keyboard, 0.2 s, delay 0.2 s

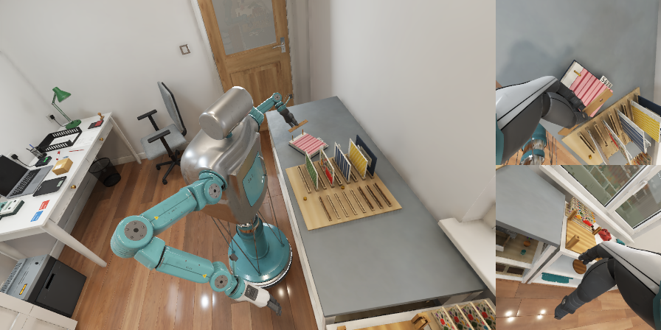R -136 913 266, 0 100 0, 93 0 -38, 96, tips 15 -12 123, 21 106 124, 4 106 125. L 132 928 1289, 46 16 -87, -6 -98 -21, 0, tips 15 -39 124, 21 -54 125, 4 -54 125. Base. Camera 1076, -14 68 72, 98 20 0

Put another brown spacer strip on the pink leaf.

L> a1 f16 w7 k1 q2 j1
